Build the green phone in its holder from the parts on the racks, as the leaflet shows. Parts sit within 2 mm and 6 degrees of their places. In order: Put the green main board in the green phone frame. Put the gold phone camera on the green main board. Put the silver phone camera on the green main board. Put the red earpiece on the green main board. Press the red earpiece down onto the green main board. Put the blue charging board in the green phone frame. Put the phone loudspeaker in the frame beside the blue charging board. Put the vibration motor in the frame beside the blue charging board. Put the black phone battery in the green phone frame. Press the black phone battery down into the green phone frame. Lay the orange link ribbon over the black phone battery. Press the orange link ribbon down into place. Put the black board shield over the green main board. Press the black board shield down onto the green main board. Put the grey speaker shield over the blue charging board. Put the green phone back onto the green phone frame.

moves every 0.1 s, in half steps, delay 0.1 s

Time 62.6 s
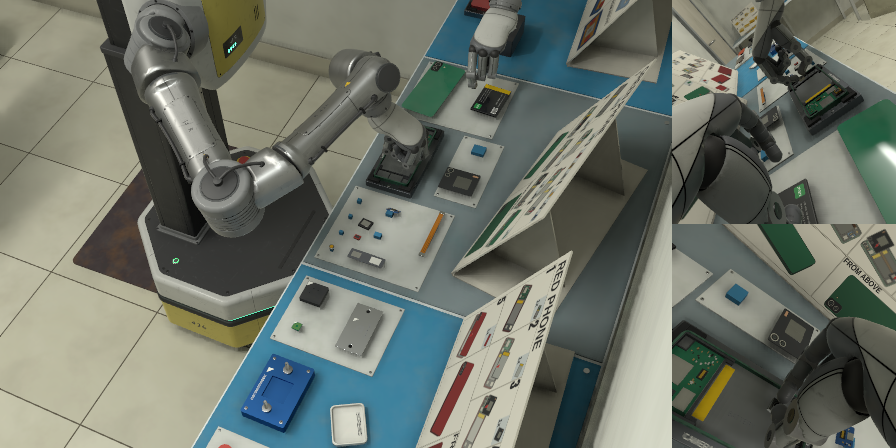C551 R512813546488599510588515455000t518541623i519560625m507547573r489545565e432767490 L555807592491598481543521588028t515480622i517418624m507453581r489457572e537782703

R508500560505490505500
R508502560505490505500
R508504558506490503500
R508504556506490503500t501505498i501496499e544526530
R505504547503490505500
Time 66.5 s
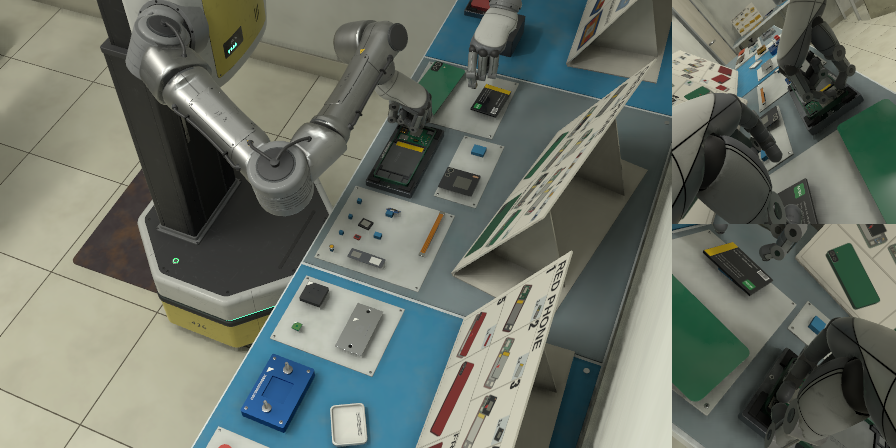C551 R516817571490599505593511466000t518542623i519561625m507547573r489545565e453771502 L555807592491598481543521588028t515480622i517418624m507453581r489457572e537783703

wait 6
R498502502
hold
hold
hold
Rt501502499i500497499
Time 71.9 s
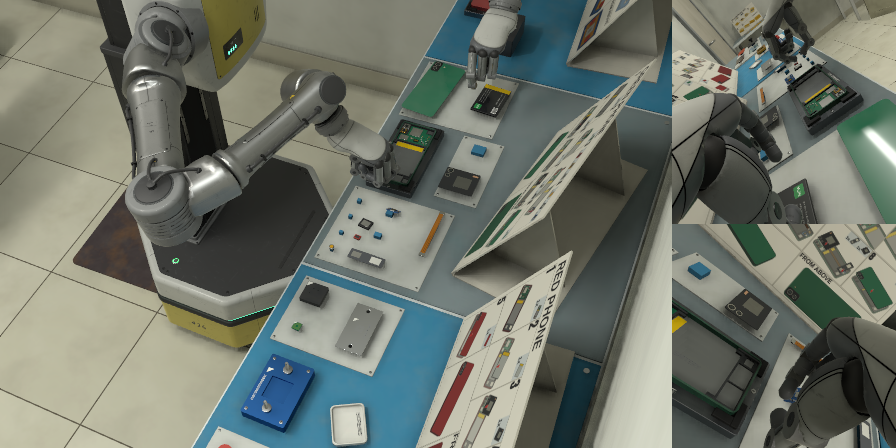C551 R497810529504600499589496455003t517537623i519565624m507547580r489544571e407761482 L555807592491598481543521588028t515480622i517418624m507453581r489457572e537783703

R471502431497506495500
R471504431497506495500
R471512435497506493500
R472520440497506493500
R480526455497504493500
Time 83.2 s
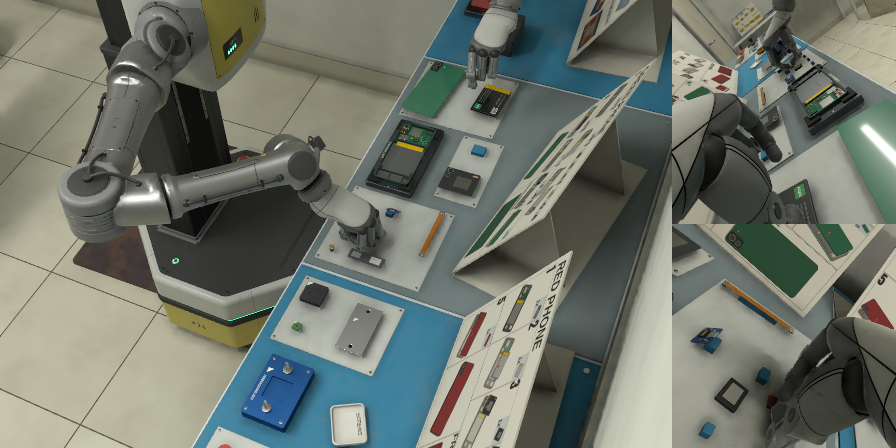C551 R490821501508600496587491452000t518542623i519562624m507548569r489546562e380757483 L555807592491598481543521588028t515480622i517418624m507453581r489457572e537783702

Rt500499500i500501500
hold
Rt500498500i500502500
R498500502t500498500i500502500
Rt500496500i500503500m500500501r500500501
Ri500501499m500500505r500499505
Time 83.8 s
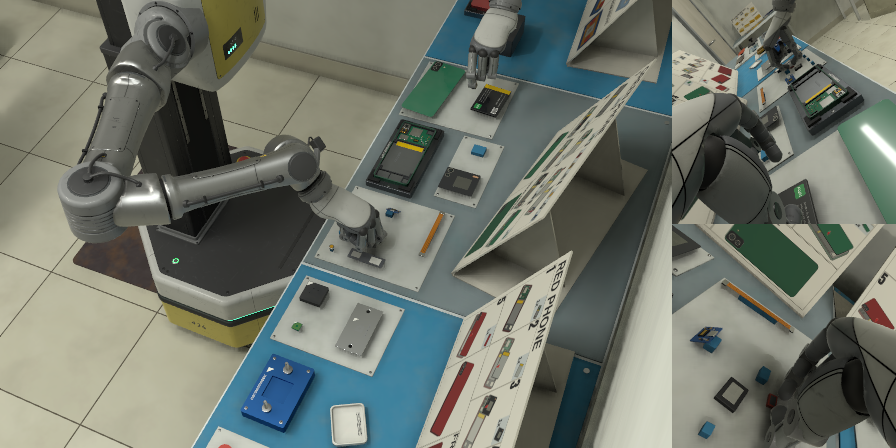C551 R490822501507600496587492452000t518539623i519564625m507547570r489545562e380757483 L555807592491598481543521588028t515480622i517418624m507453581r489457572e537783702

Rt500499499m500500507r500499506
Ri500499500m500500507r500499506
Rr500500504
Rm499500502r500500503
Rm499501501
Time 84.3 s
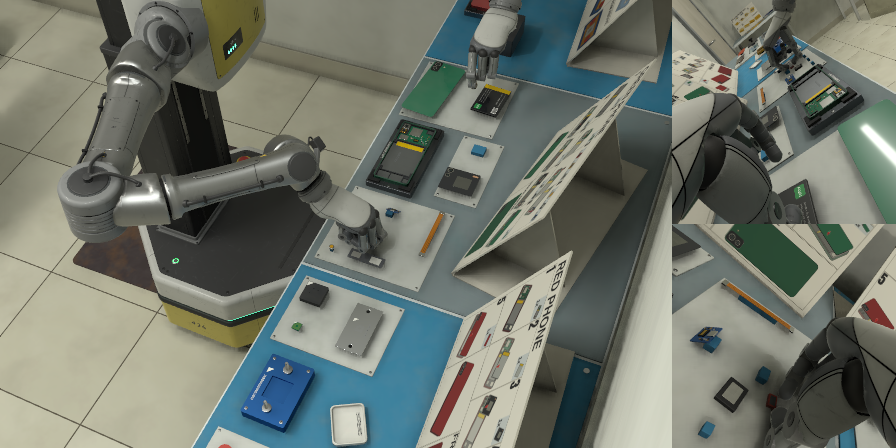C551 R490821501507600496587492452001t518538622i519564624m507546579r489544570e380757483 L555807592491598481543521588028t515480622i517418624m507453581r489457572e537783702

hold
Rm500500501
R498498502
R498494502500498500500
R499494506500494500500
R503496508500490500500
R503498510500486500500
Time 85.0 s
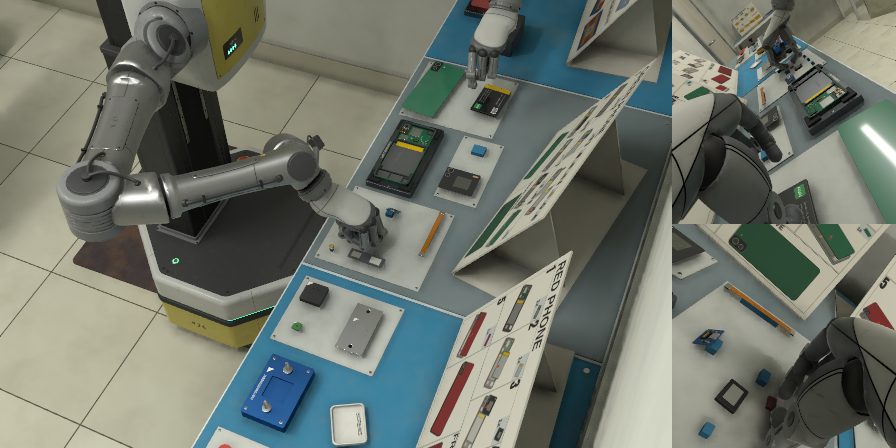C551 R490820501507600496589492455001t518538622i519564624m507547580r489544571e380756483 L555807592491598481543521588028t515480622i517418624m507453581r489457572e537783702

R503502510500486500500
R501504506500490500500
R499506504
hold
hold
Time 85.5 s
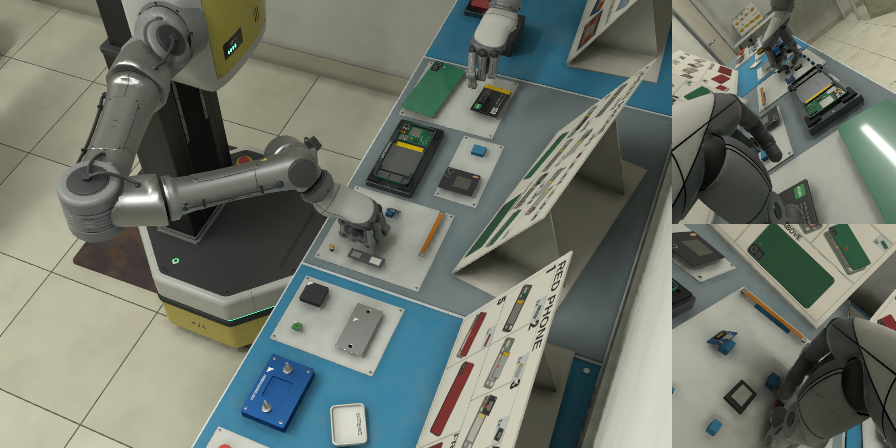C551 R491821503507600497593492463001t518538622i519564624m507547580r489544571e380756483 L555807592491598481543521588028t515480622i517418624m507453581r489457572e537783702

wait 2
R498502500
hold
R498500502
Rt500501500i500497499
Rt501504500i500494499
hold
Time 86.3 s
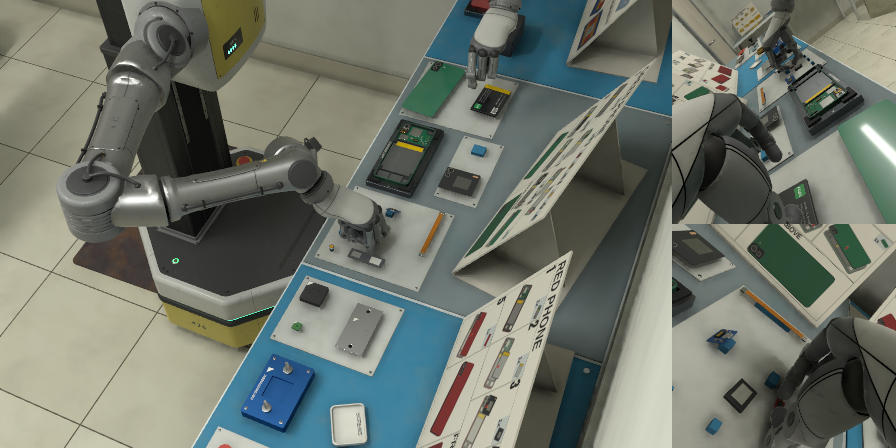C551 R491821502507600497592492463001t518538622i519564624m507547580r489544571e380756483 L555807592491598481543521588028t515480622i517418624m507453581r489457572e537783702

Rt500501500i500498500
Rt500503499i500497498m500501499
Rt500505498i501495497m500500497r500500497
Rt500505498m500500496
Rt500506498i501494497r500500497
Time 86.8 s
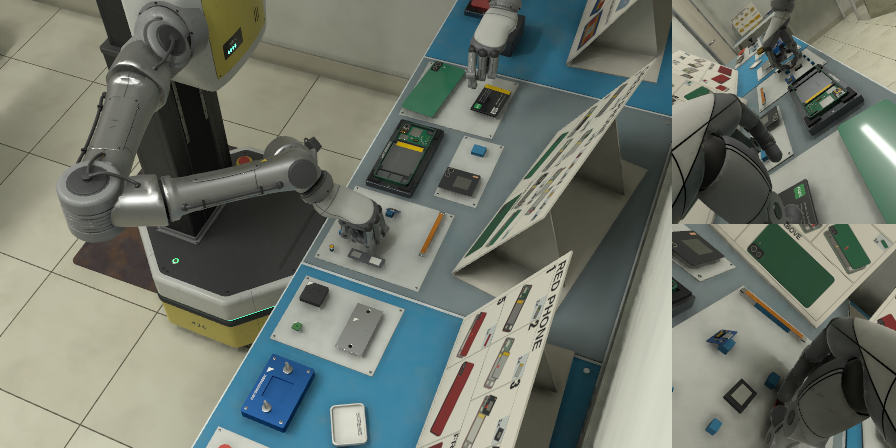C551 R491821502507600497592492463000t518539622i519562624m507547579r489544570e380756483 L555807592491598481543521588028t515480622i517418624m507453581r489457572e537783702

Rt500506498m500500497r500500497
Rt500506498m500500497r500500497
Rt500506498m500500497r500501497
Rt500506498m500500497r500501497
R498498502
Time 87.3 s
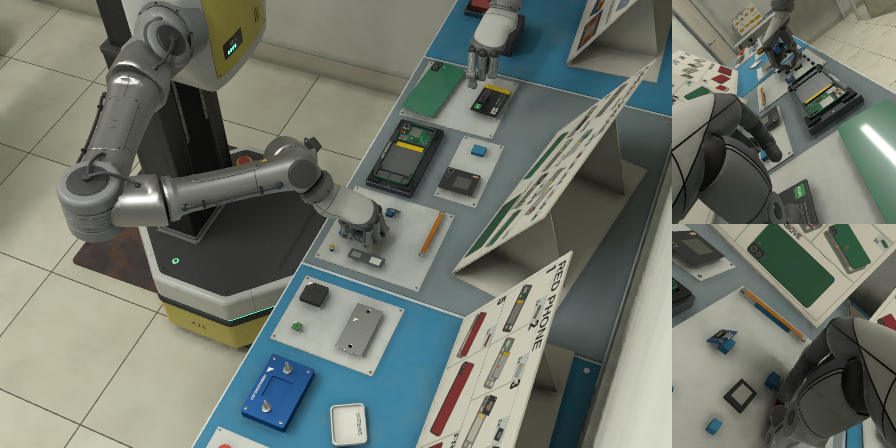C551 R491821502507600497592492463000t518539622i519562624m507547573r489544565e380756483 L555807592491598481543521588028t515480622i517418624m507453581r489457572e537783702

R498494502t500506498m500501498r500501498
R498490502
R497486504
R499484504
R501484506
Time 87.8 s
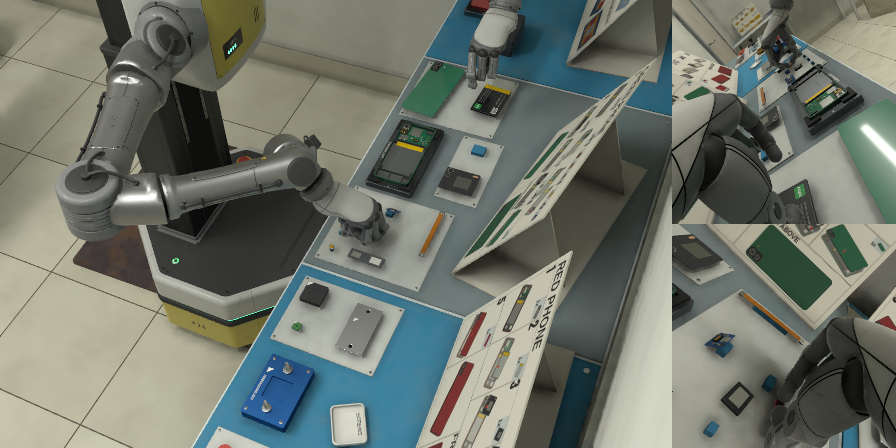C551 R491819503507600497592492463000t518539622i519562624m507548570r489545562e379756483 L555807592491598481543521588028t515480622i517418624m507453581r489457572e537783702

R504482513
R509478523500502498500
R517480537501502496500
R525484550499502496500
R528490557499504496500
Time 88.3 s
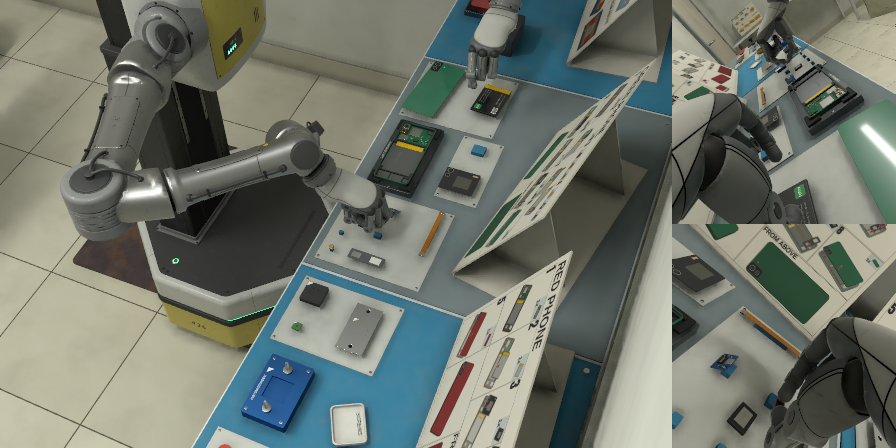C551 R494814507509600497592491462000t518539622i519562624m507548570r489546562e383756482 L555807592491598481543521588028t515480622i517418624m507453581r489457572e537783702

R530494559501504496500
R528498559501502496500
R528500559499502496500
R528500557499502496500
R528498559501502496500
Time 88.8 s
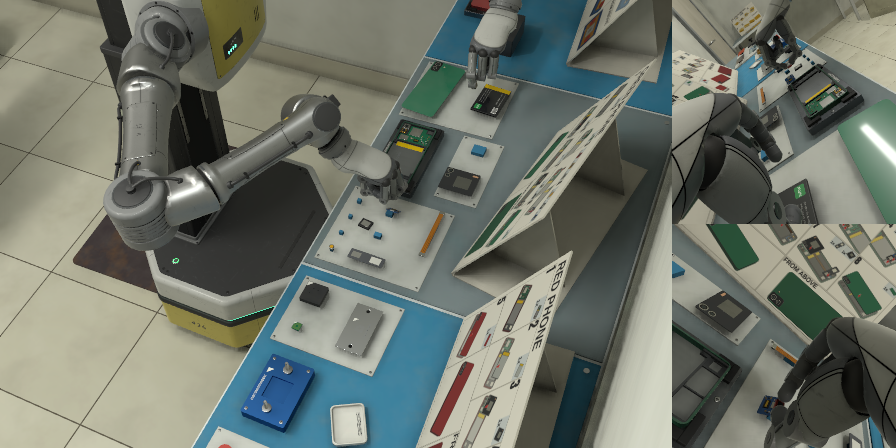C551 R502813522512599497590487459000t518539622i519562624m507548570r489546562e400763482 L555807592491598481543521588028t515480622i517418624m507453581r489457572e537783702

R528498559501502494500
R528500559499502494500
R528500559499502496500
R528500559501504496500
R530500559501504496500
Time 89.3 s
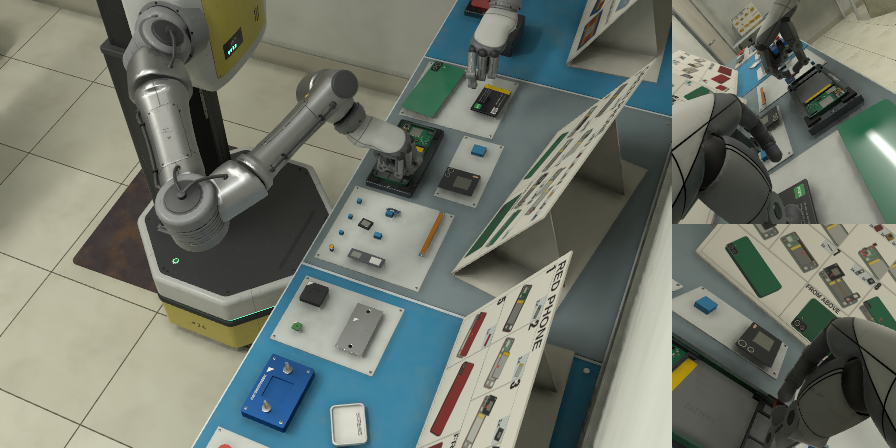C551 R511813537517599496589483458000t518539622i519561624m507548570r489546562e419770485 L555807592491598481543521588028t515480622i517418624m507453581r489457572e537783702

R528502559501502496500
R528502557499502496500
R528500557499502496500
R526502558501502496500
R526504556501502496500
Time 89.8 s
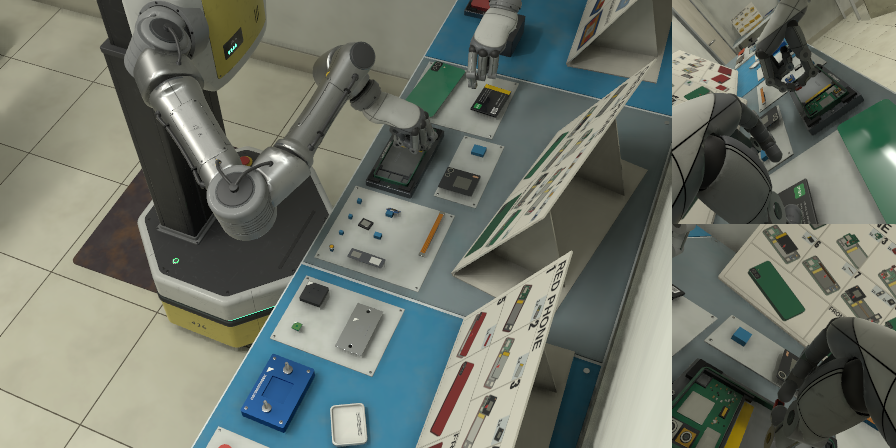C551 R520813553520598496587480455000t518539622i519561624m507548570r489546562e438774493 L555807592491598481543521588028t515480622i517418624m507453581r489457572e537783702

R522504547501502496500
R517504537501502496500
R512504528
R507506523
R504508517
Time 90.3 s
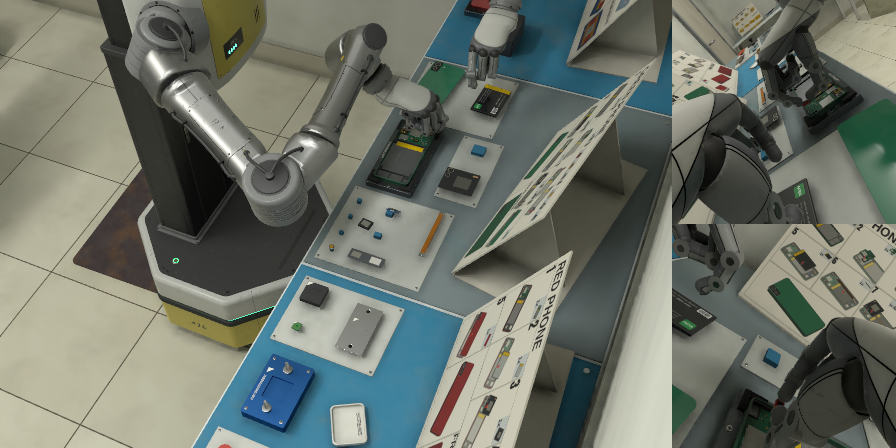C551 R526814564523597496586478453000t518539622i519561624m507548570r489546562e450777501 L555807592491598481543521588028t515480622i517418624m507453581r489457572e537783702

R502506512
R501506508
hold
R497504504t500506498m500500499
Rt500506498
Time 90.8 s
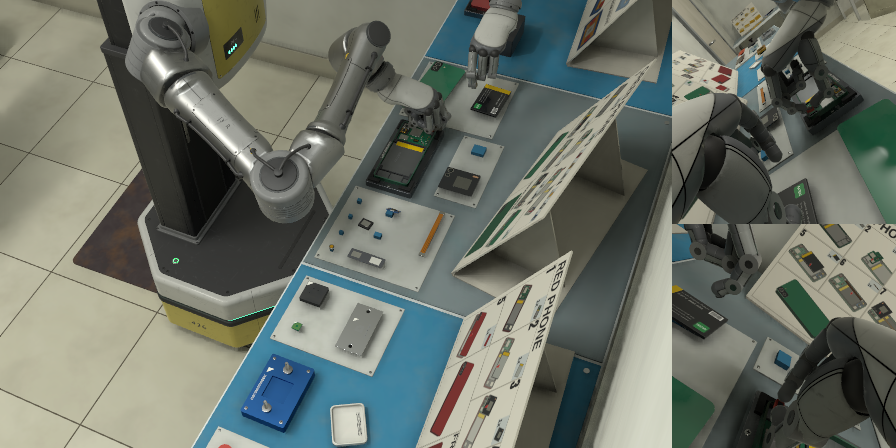C551 R527815566523597496586478453000t518539622i519561624m507548570r489546562e453778504 L555807592491598481543521588028t515480622i517418624m507453581r489457572e537783703

Rt500506498
Rt500506498
Rt500506498
Rt500506498
R496502501500500498500t500506498
R495502503501502496500t500506498
R495504503503502496500t500506498
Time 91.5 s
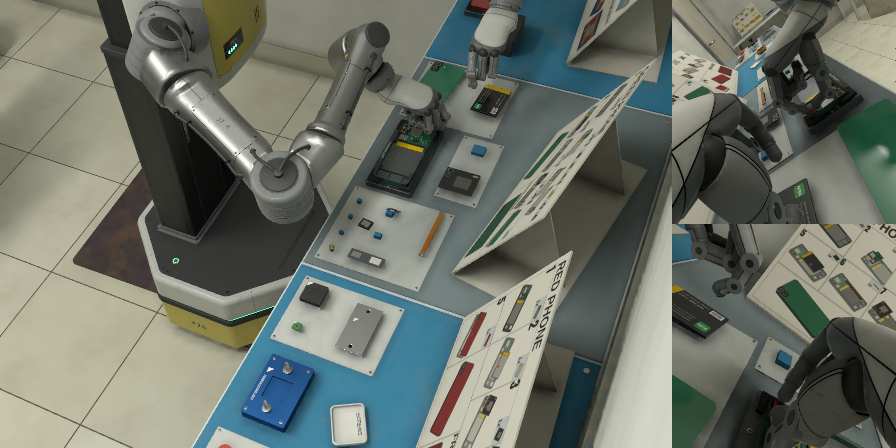C551 R527816567524597496585477453000t518539623i519561624m507548570r489546562e453778503 L555807592491598481543521588028t515480622i517418624m507453581r489457572e537783703

Rt500506498
R496504501500500498500t500506498
R498504502t500506498
Rt500506498i501494498
Rt500506498
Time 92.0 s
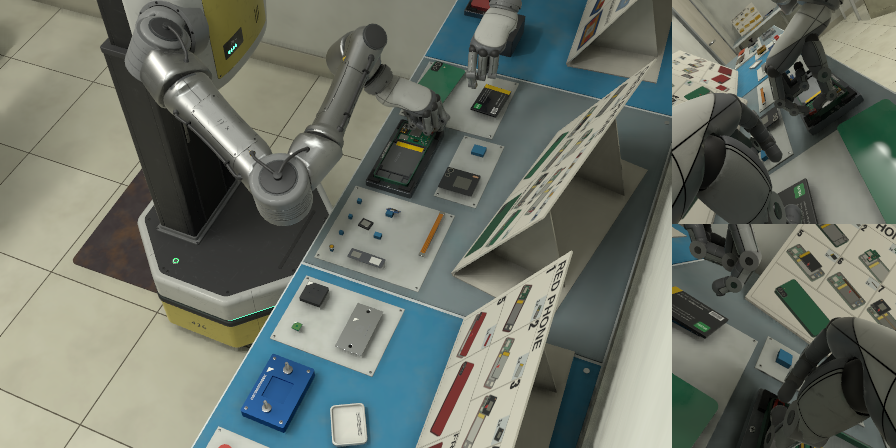C551 R527816567526597497585476452000t518539623i519561624m507548570r489546562e452779503 L555807592491598481543521588028t515480622i517418624m507453581r489457572e537783702

Rt500506498
Rt499506498i501494497
Rt499505498
Rt499505498
Rt499505498
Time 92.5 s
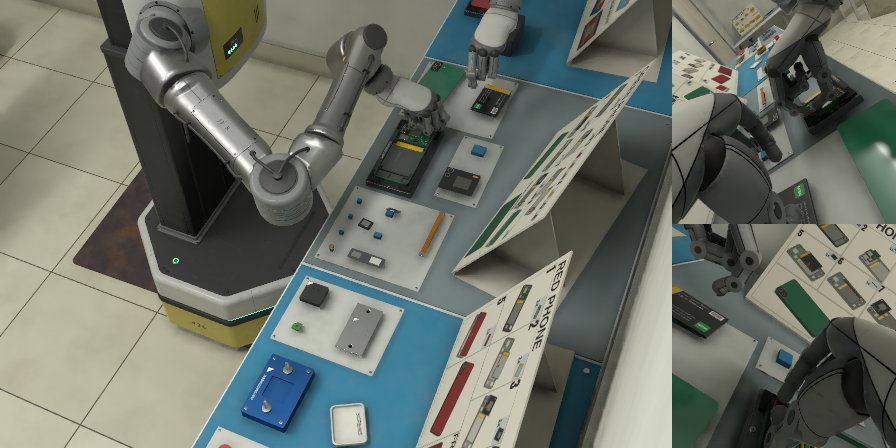C551 R527816567526597497585476452000t518539623i519561625m507548570r489546562e452779503 L555807592491598481543521588028t515480622i517418624m507453581r489457572e537783702

Rt499505498
R495502503t499506498
Rt499506498
Rt499506498
Rt499505498
Rt499505498
Rt499505498
Rt499505498
Rt499505498
R498502502t499505498
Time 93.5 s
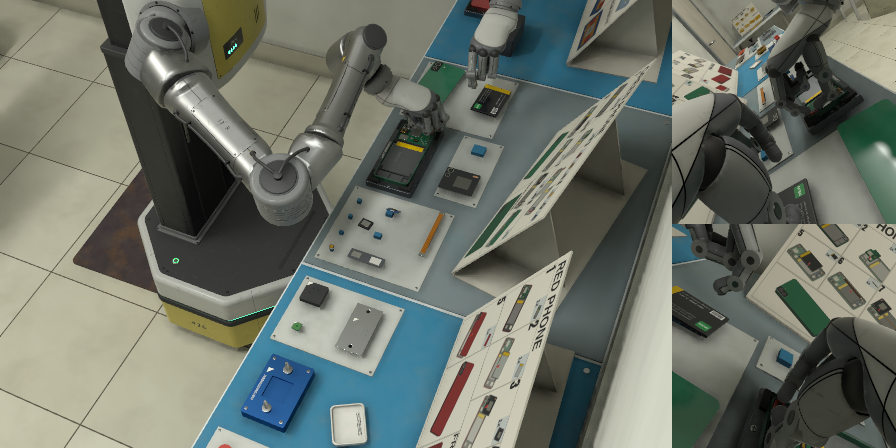C551 R527817567526597497585476452000t518539622i519561625m507548570r489546562e452779503 L555807592491598481543521588028t515480622i517418624m507453581r489457572e537783702

Rt499506498
Rt499505498
Rt499504499i501495498m500500501
R500502502t499503499i501496498m500500502r500500501
Rt499503499m500500503r500499502
Rt499503499
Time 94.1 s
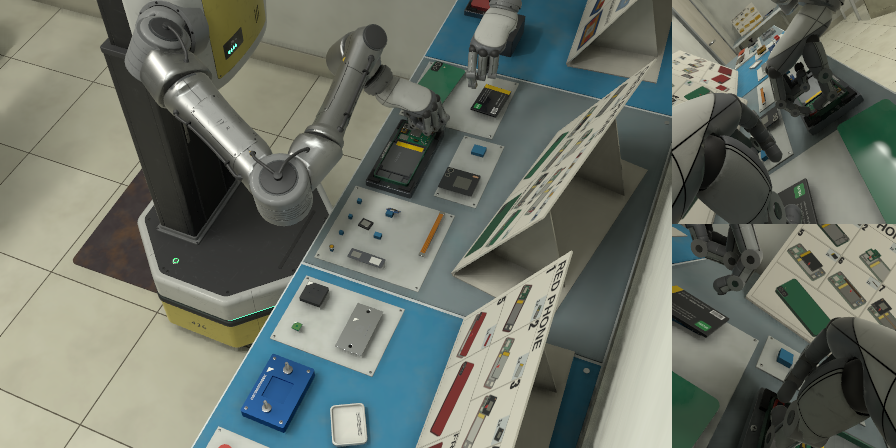C551 R527817567526597497585476452000t518539622i519561625m507548570r489546562e452779503 L555807592491598481543521588028t515480622i517418624m507453581r489457572e537783702

Rt499504499r500500502
Rt499504499m500500501r500500501
Rt499503499i500497498
Rt500501500i500499500
Rt500499500i500501500m500500499r500500499
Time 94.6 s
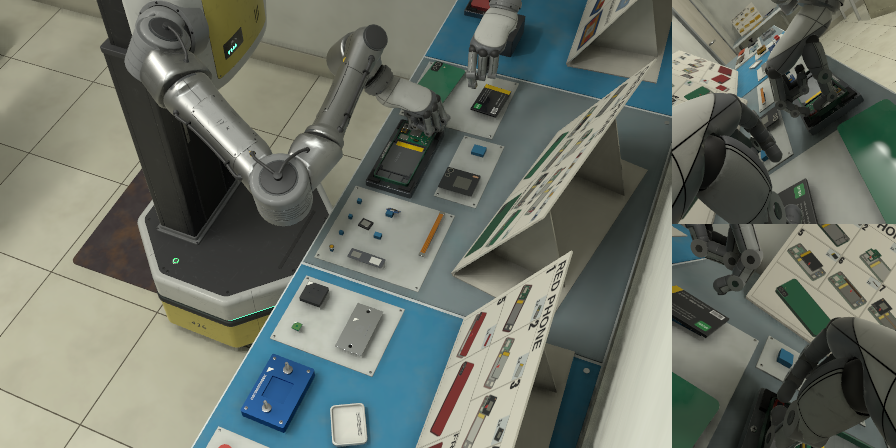C551 R527817567526597497585476452000t518539623i519561624m507548573r489545565e452779503 L555807592491598481543521588028t515480622i517418624m507453581r489457572e537783702

hold
Rt500498500i500501500
Ri500502500
Rt500498500
Ri500501500
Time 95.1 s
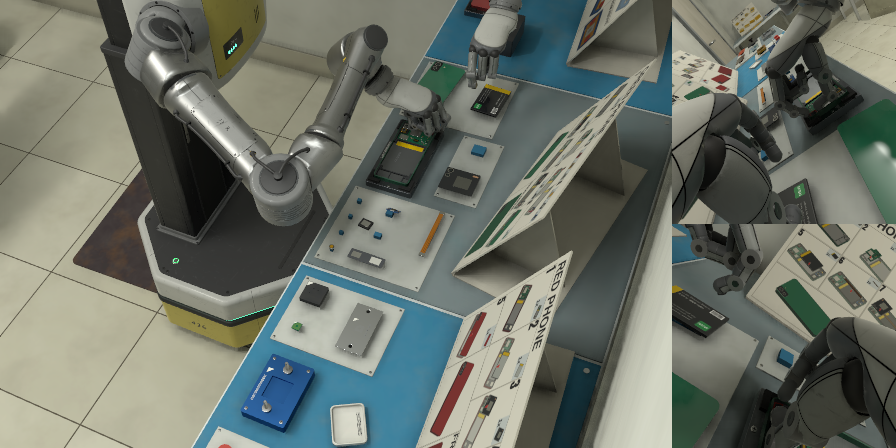C551 R527817567526597497585476452001t518538622i519563624m507548572r489545564e452779503 L555807592491598481543521588028t515480622i517418624m507453581r489457572e537783702

Rt500498500
Rt500498501
hold
Rt500498501
R497498504
R496494501
R494492501501500504500
R490494501503500508500t500501500m500500502r500499502e498508500
R488496498504498515500t500502500m500500505r500499504
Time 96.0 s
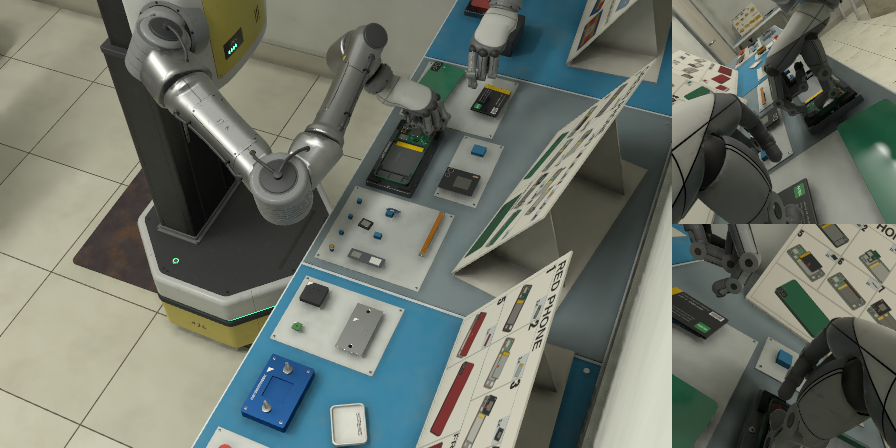C551 R527816567524597497585477452004t517536623i519564624m507548572r489545564e452779503 L555807592491598481543521588028t515480622i517418624m507453581r489457572e537783703

R486498496507498521500m500500506r500499505
R486500496507498521500m500500505r500500504
R486504496507498521500r500500503
R490506499504500515500m500500502
R494506499503500508500
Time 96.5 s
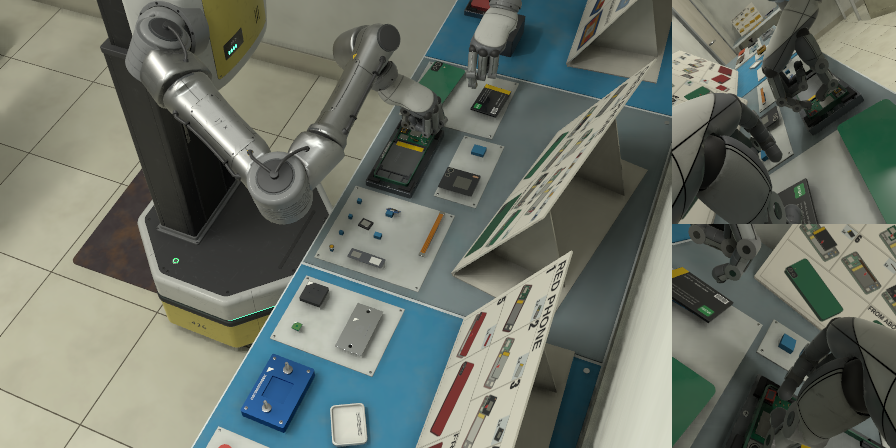C551 R523816566507600503588495453002t517538623i519564624m507547579r489544570e452777502 L555807592491598481543521588028t515480622i517418624m507453581r489457572e537783702

R496506501r500500501
R496504501
hold
hold
R497502504
R497504504
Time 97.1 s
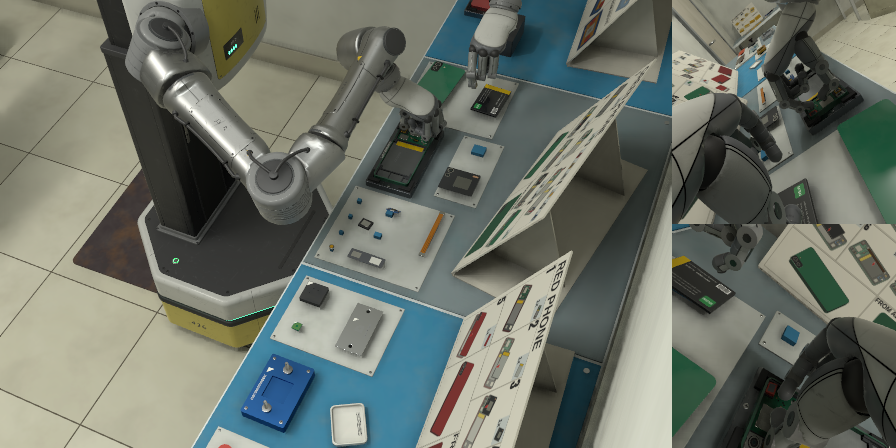C551 R523817566504600504588499453002t517538623i519564624m507547580r489544571e451777502 L555807592491598481543521588028t515480622i517418624m507453581r489457572e537783702

R499504504
R499502506
R499500506
hold
Ri499500499
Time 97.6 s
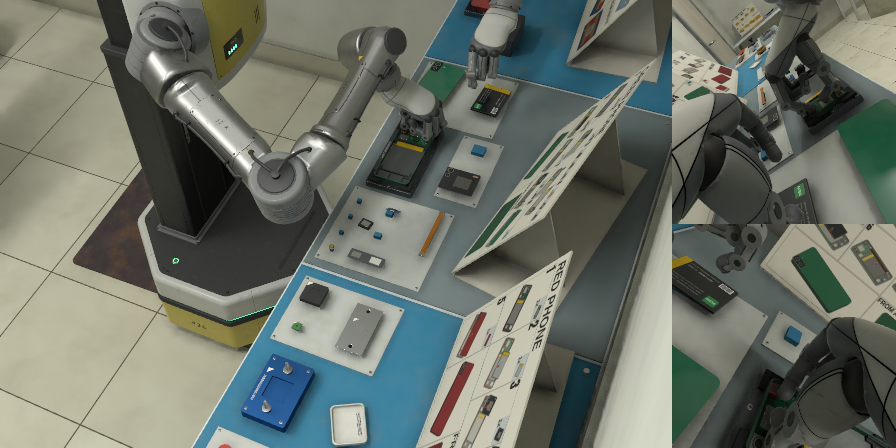C551 R523817567504600504588499453002t517538623i519564624m507547580r489544571e452778503 L555807592491598481543521588028t515480622i517418624m507453581r489457572e537783702

hold
hold
hold
R498502502
R497504504
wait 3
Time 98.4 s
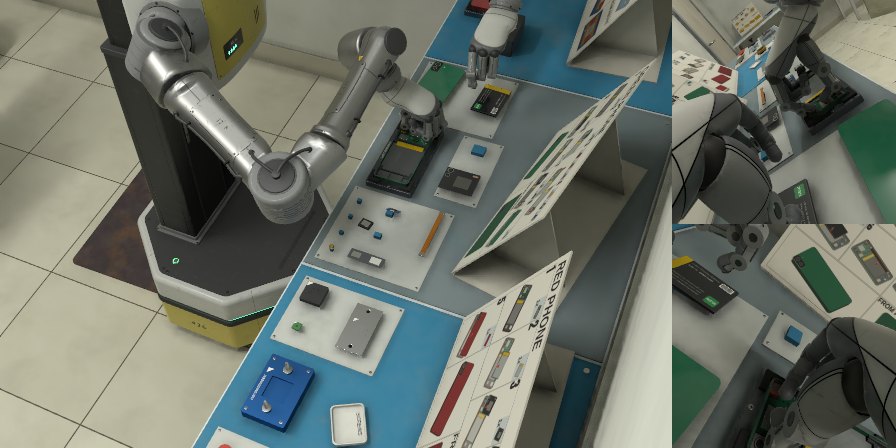C551 R523818567504600504588499453002t517538623i519564623m507547580r489544571e452778503 L555807592491598481543521588028t515480622i517418624m507453581r489457572e537783702

R498496502i500499501
R497492504
R499492506
R501496506
R503498508i500499499
R503502508
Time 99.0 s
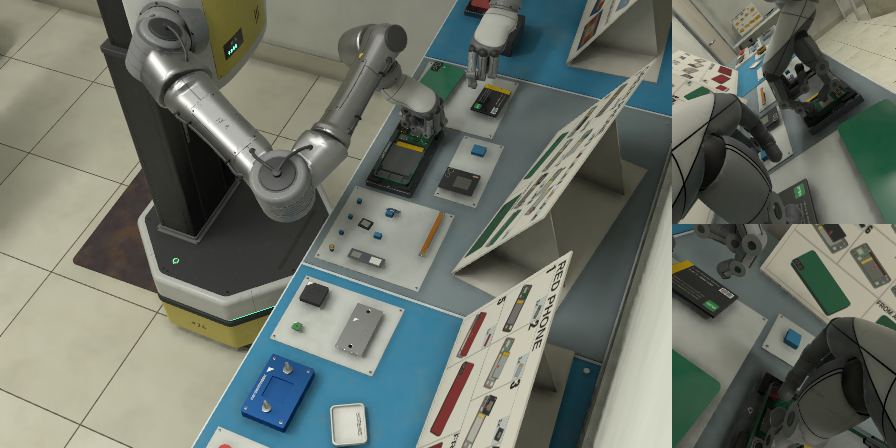C551 R524816567504600504588499453001t517538623i519563624m507547580r489544571e453777503 L555807592491598481543521588028t515480622i517418624m507453581r489457572e537783702

R501506506
R498506502i500501500
R496508501
R496508501
R496508501i499502502
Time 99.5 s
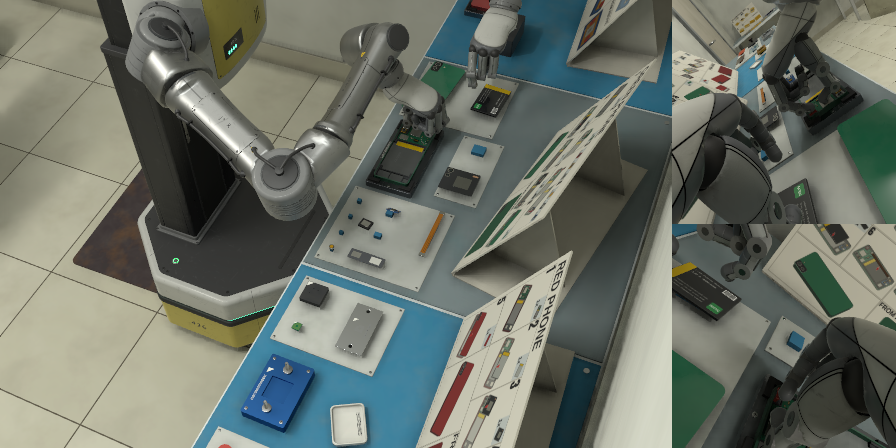C551 R524817568504600504588498453001t517538623i519562622m507547580r489544571e454777504 L555807592491598481543521588028t515480622i517418624m507453581r489457572e537783702

R498510502i499503503
hold
Ri499504504
Ri499505504
hold
R496508501i498506505
Ri498507505
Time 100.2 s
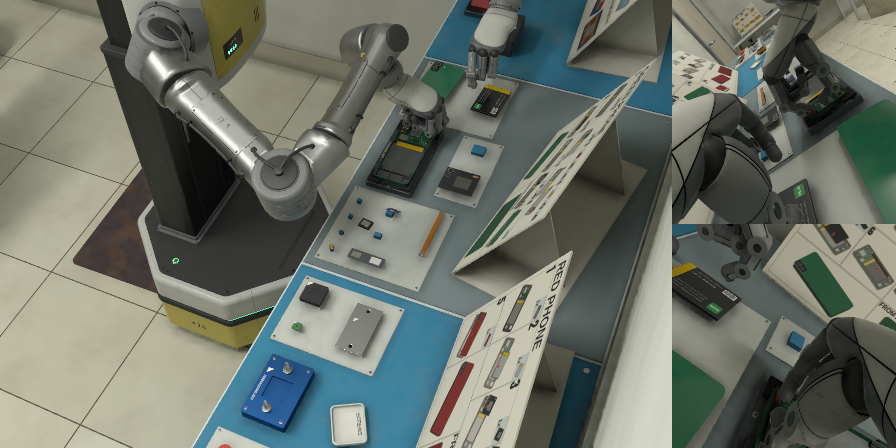C551 R525817568504600504588498453000t517538623i519561622m507547580r489544571e454777504 L555807592491598481543521588028t515480622i517418624m507453581r489457572e537783702

R494506501i498507505
hold
R494506499i498507505
R492508497i498507504
R493508495i498507504
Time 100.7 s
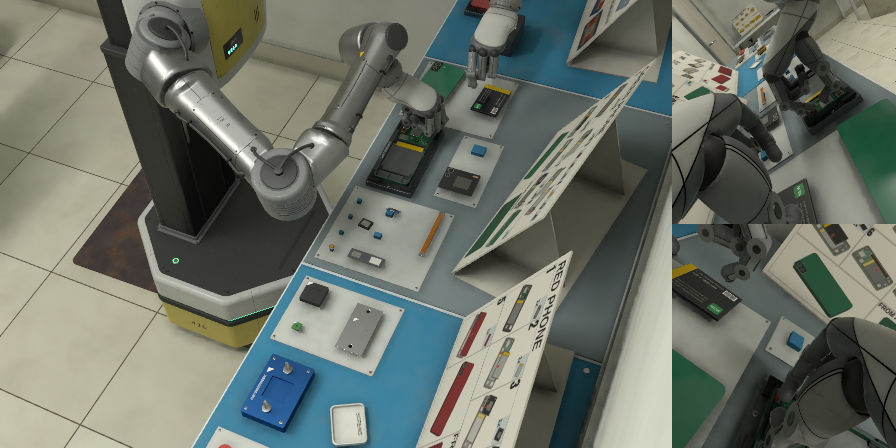C551 R524816568504600504588498453001t517538623i519562624m507547580r489544571e454777504 L555807592491598481543521588028t515480622i517418624m507453581r489457572e537783702

R493510495
R495510495
R494508497
R494502497i500499499
R493502495i500498498
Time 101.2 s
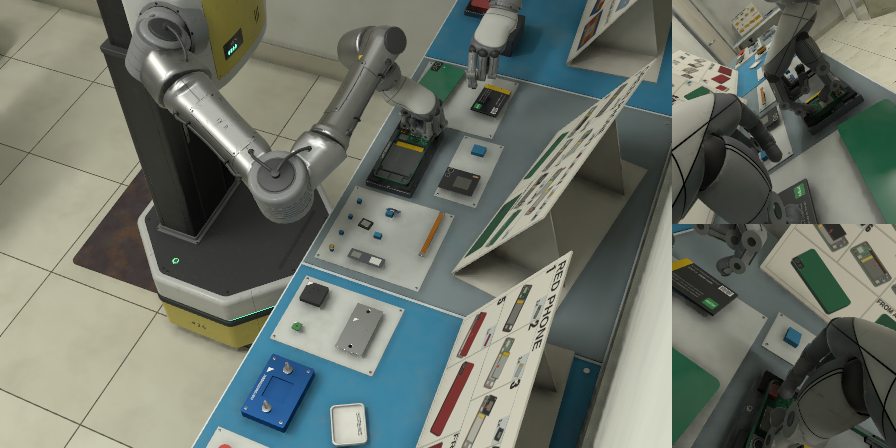C551 R523817567504600504588498453003t517538623i518567627m507547580r489544571e452777503 L555807592491598481543521588028t515480622i517418624m507453581r489457572e537783702

R493502493
Ri500498498
Ri500498499
hold
R498500502
hold
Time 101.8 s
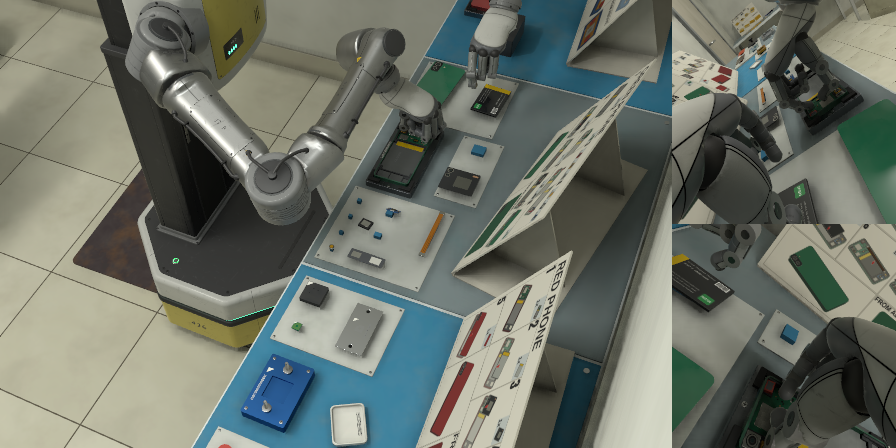C551 R523817565504600504588499453002t517538623i518564624m507547580r489544571e451777502 L555807592491598481543521588028t515480622i517418624m507453581r489457572e537783702

R498496502e501514504
R497494504
R501494506
R503496508
R505498511
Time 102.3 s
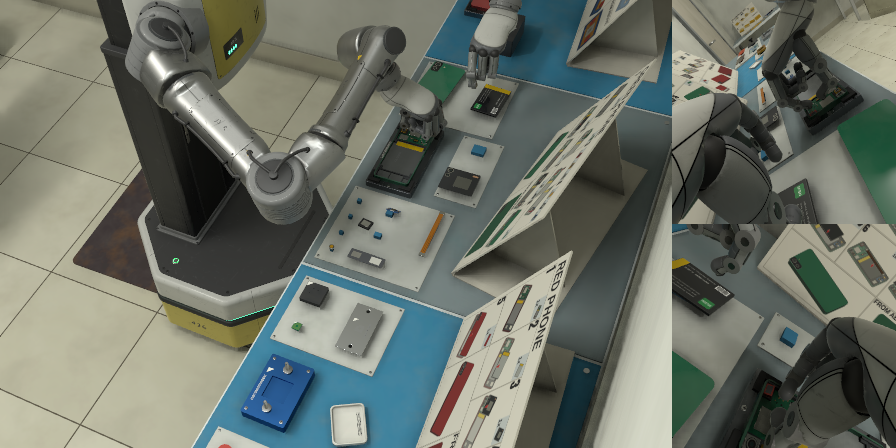C551 R523816566504600504588499453002t517538623i518564624m507547580r489544571e452777502 L555807592491598481543521588028t515480622i517418624m507453581r489457572e537783702

R505500511
R503502508
R499504506
R497506504
R498506502
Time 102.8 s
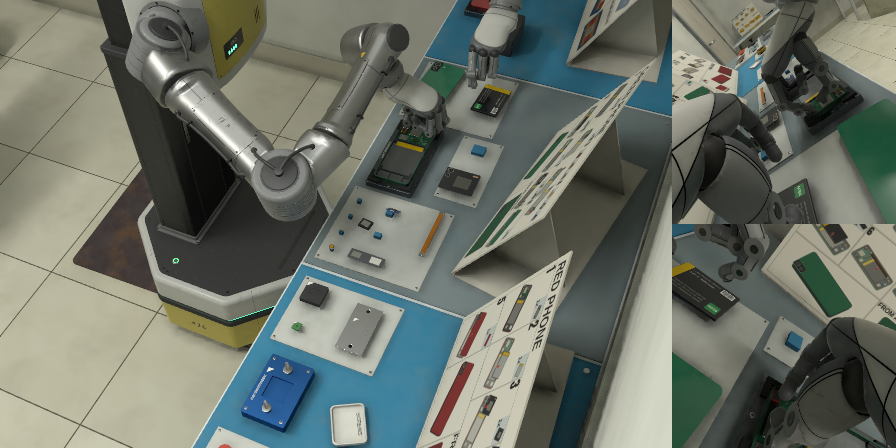C551 R524816568504600504588499453002t517538623i518564624m507547580r489544571e454777504 L555807592491598481543521588028t515480622i517418624m507453581r489457572e537783702

R498506502
R496506501
R495506503
hold
R498506502
hold
R496506501
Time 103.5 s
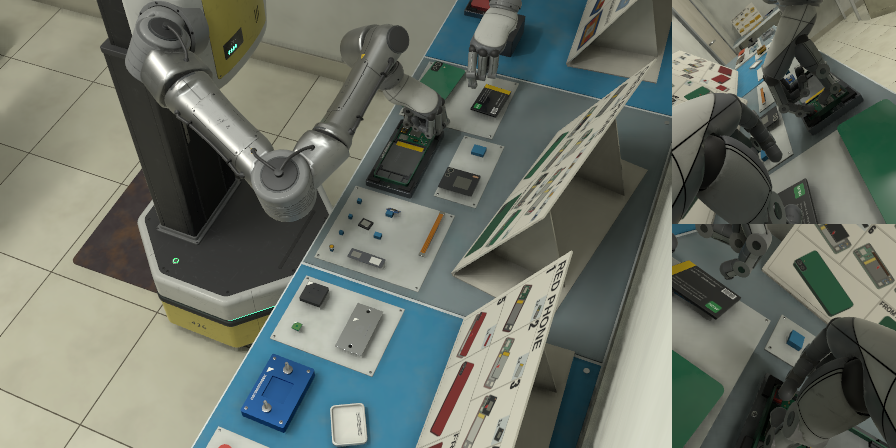C551 R525817568504600504588498453001t517538623i519563623m507547580r489544571e453778504 L555807592491598481543521588028t515480622i517418624m507453581r489457572e537783702

hold
Ri500501501
R497508504
R499508504
R499508504
R501510504i499502502
hold
Ri499504503
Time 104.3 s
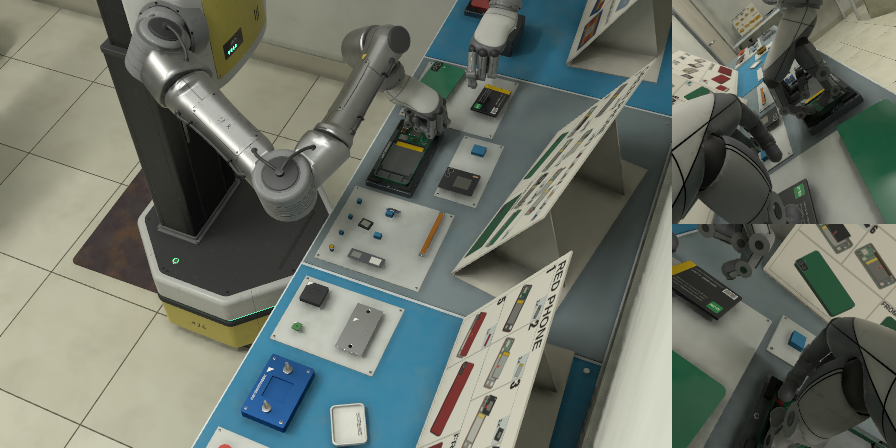C551 R525818568504600504588498453000t517538623i519561622m507547580r489544571e454778504 L555807592491598481543521588028t515480622i517418624m507453581r489457572e537783702

Ri499505504
Rt500500499
Ri498506504
R496506501i498506505
R494504499i498507505
R494506499
R494510499
R496512499i498507504
R496514499
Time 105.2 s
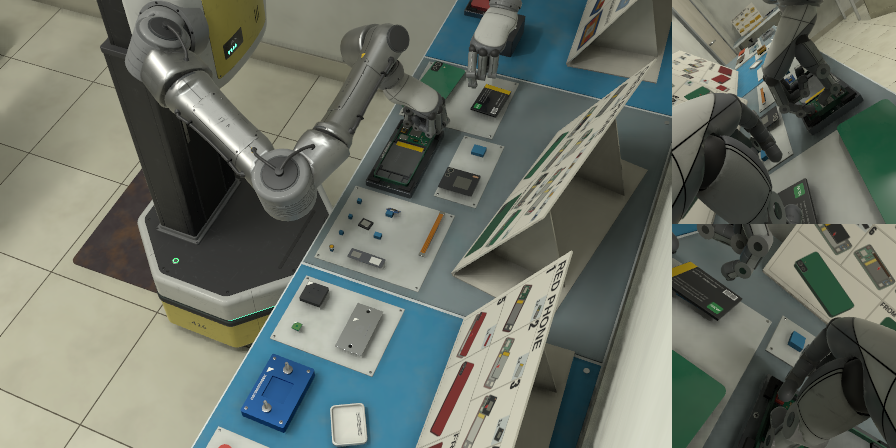C551 R525817568504600504588498453001t518538622i519562624m507547580r489544571e454778504 L555807592491598481543521588028t515480622i517418624m507453581r489457572e537783702

R496516499
R496518499i498508504
hold
R496516499
Ri498509505
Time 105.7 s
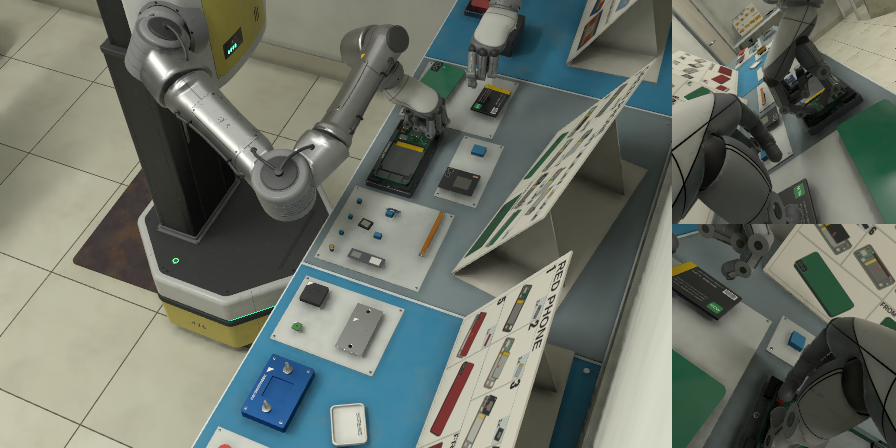C551 R525817568505600504588498453001t518538622i519562623m507547580r489544571e454778504 L555807592491598481543521588028t515480622i517418624m507453581r489457572e537783702

hold
Ri498510505
R496512499
R496510499
R494508497508500499500i498510505
R494506497517500496500i498510506
R495506495521500495500i498510505
R497508495523500495500
R497510495523500495500
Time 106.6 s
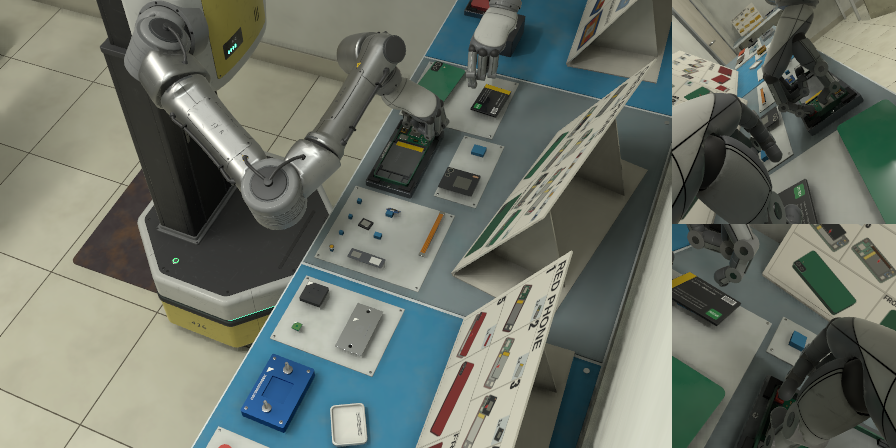C551 R524817568508599515588500453002t518538622i519564624m507547580r489544571e449780501 L555807592491598481543521588028t515480622i517418624m507453581r489457572e537783702

R497510495521500495500i498509504e463542489
R496510497515500496500
hold
R498510500
Ri498508503
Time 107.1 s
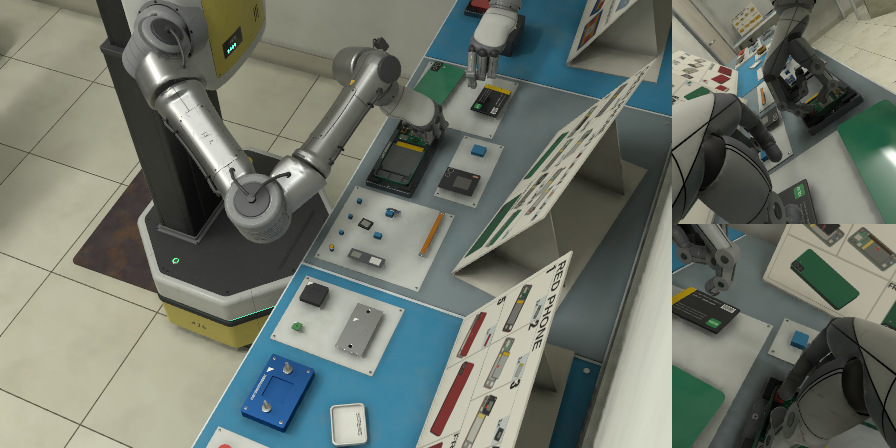C551 R524817568511595528589503454002t518538622i518564624m507547580r489544571e442785498 L555807592491598481543521588028t515480622i517418624m507453581r489457572e537783702

R498510500502500500500
R498510498511500495500
R496510497520500491500
R495510495524500489500i498507503
R496510497523500491500
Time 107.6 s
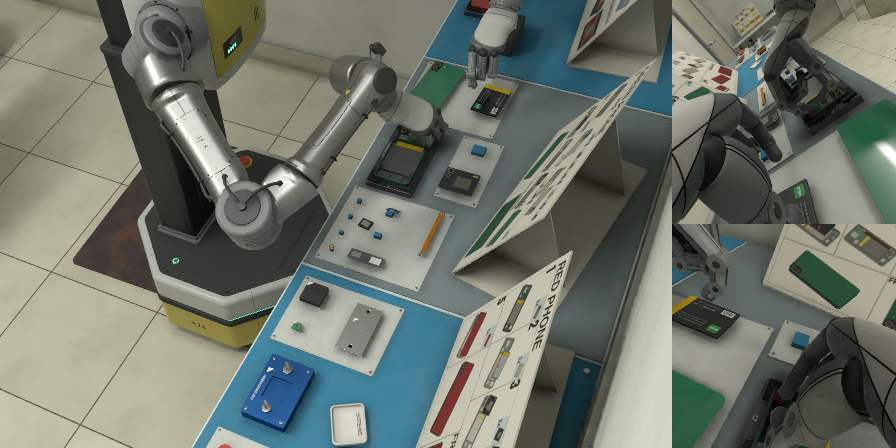C551 R524817567516592536589503454003t518538622i518567625m507547580r489544571e437788496 L555807592491598481543521588028t515480622i517418624m507453581r489457572e537783702

R496508497517500494500i499502501
hold
Ri500501501
R498506502i500501501
Ri500500501
R495502503496502501500
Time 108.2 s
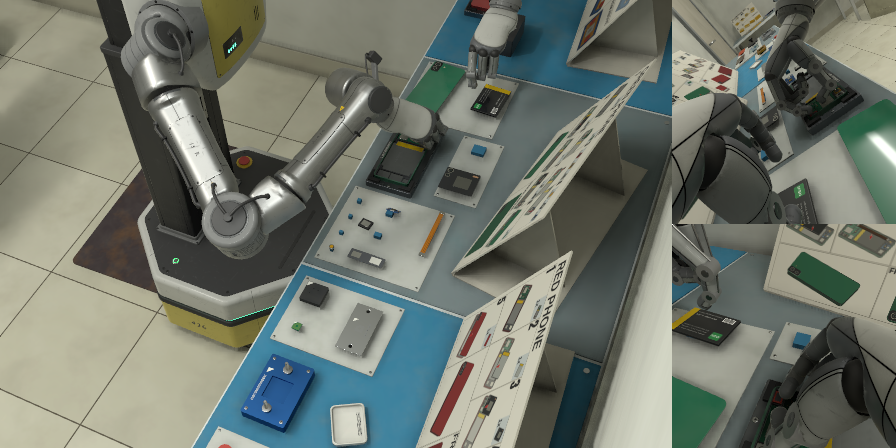C551 R525817567519587545589503455003t518538622i518566625m507547580r489544571e431792495 L555807592491598481543521588028t515480622i517418624m507453581r489457572e537783702

R495498503490502503500i499500500
R497496508485500508500i499500500
R497494510478500513500i500499499
R498494512475500517500i500498499
R498496512475498519500
